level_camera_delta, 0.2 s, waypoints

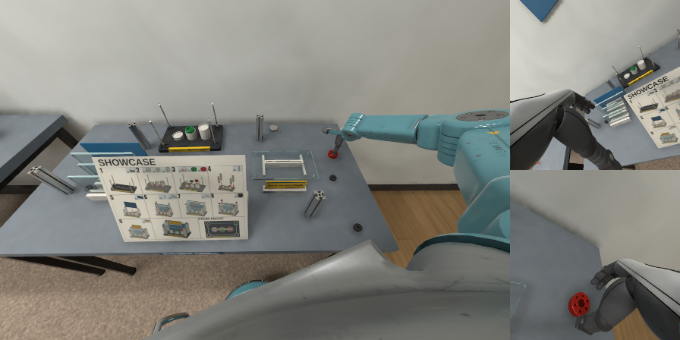R 377 554 566, 0 100 0, 49 0 87, 62, tips 15 8 124, 24 85 125, 7 85 125. L -479 177 142, 0 100 0, 34 0 -94, 96, tips 15 12 123, 21 -106 124, 4 -106 125. Base. Head -20 52. Camera 1390, 0 79 62, 100 0 0

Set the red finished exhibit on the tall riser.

R500520501500500500501i500500500m500500500 B500500500
